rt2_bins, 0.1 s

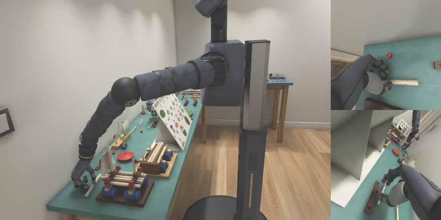R 487 -329 75, -2 18 -98, -6 98 18, 28, tips 15 25 125, 24 68 125, 7 68 125, -10 40 66, -21 39 60. L 585 371 20, -27 -18 -95, -78 -53 32, 19, tips 15 -30 124, 24 -65 125, 6 -64 125, -10 -40 66, -21 -39 59. Base. Camera 31 1064 620, 25 -91 -33, -97 -24 -7

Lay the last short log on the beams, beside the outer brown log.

0 128 128 128 128 128 128 181 128 128 128 128 128 128 128 128 128 128 128 128 128 128 128 128 128 128 128 128 128 205 128 128 128 128 129 128 128 128 128 128 128 128 128 128 128 128 128 128
